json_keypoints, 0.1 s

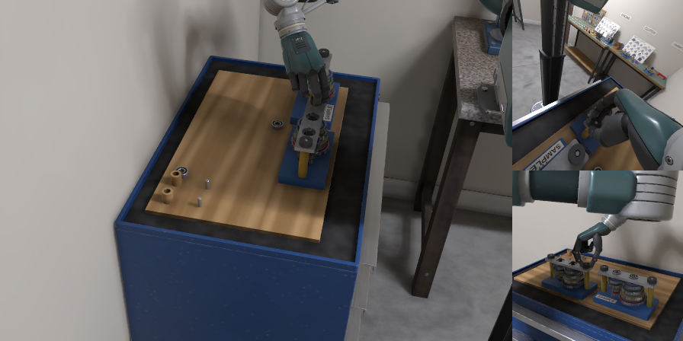R 421 -204 124, -24 -3 -97, -42 90 8, 16, tips 16 32 124, 23 61 125, 5 65 125, -10 40 63, -21 39 57. Base. Camera 333 950 831, 14 -77 -62, -98 -21 3
{"arm": {"points": [449.7, -200.3, 239.9, 428.2, -220.5, 122.2, 413.0, -187.7, 124.9], "thumb": [15.6, 31.7, 123.8], "index": [23.1, 61.4, 124.6], "middle": [4.9, 64.5, 125.0], "ring": [-9.8, 40.3, 63.0], "little": [-20.9, 39.0, 56.6]}, "base": [0.0, 0.0, 0.000]}

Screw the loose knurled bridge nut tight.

{"arm": {"points": [450.5, -201.4, 238.8, 424.9, -212.9, 121.7, 417.4, -192.5, 123.3], "thumb": [18.0, 58.2, 112.5], "index": [21.3, 50.1, 120.0], "middle": [6.0, 49.7, 118.4], "ring": [-9.8, 40.4, 60.7], "little": [-20.0, 39.8, 54.9]}, "base": [0.0, 0.1, 0.000]}
